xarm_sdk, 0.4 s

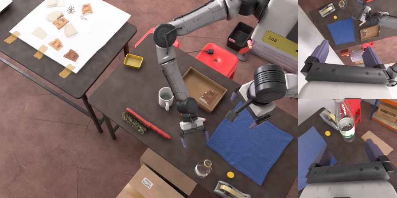R 566 -119 145, 55 67 -50, 78 -63 0, 94. L 542 -30 580, 1 -1 -100, -51 -86 1, 94. Camera 991 -92 1359, -36 -24 -90, -56 83 0
right.set_servo_cartesian([565.8, -119.1, 145.0, -180.0, -60.0, 50.9])
right.set_gripper_position(846)
left.set_servo_cartesian([541.5, -29.8, 580.1, 179.5, -0.7, -30.5])
left.set_gripper_position(850)

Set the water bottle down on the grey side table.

right.set_servo_cartesian([561.8, -123.5, 150.4, -180.2, -57.9, 51.2])
right.set_gripper_position(850)
left.set_servo_cartesian([541.3, -29.6, 579.9, 179.5, -0.7, -30.5])
